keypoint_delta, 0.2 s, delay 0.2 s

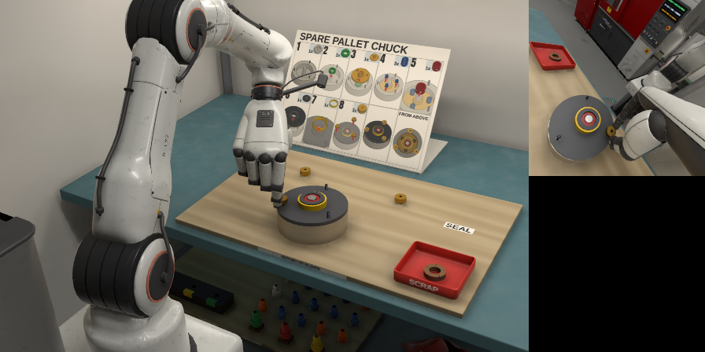R -12 688 1152, 0 100 -1, -12 -1 -99, 4, tips 17 49 175, 22 85 178, 10 63 89, -14 61 79, -31 60 72. Base. Camera 776, -3 49 87, 100 6 0

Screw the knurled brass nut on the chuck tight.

R504500501508501494492501509t508510497i502488496m499501500r500499500l500500500 B500500500
